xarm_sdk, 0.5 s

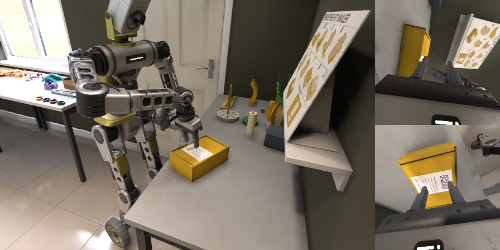R 459 -62 941, 8 19 -98, -97 23 -4, 50. L 346 17 956, 98 17 -10, 10 -3 99, 45. Base. Camera 855 -672 1407, -50 73 -47, 82 57 2
right.set_servo_cartesian([458.6, -61.8, 941.3, -177.9, 12.0, -102.9])
right.set_gripper_position(384)
left.set_servo_cartesian([346.1, 17.4, 956.2, 95.5, -2.4, 99.3])
left.set_gripper_position(349)
base.move(0.0, 0.0, 0.0)

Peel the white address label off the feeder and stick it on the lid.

right.set_servo_cartesian([428.1, -165.3, 979.3, -178.0, 11.9, -102.9])
left.set_servo_cartesian([346.3, 17.1, 955.8, 95.5, -2.4, 99.4])
base.move(0.0, -0.1, 0.0)
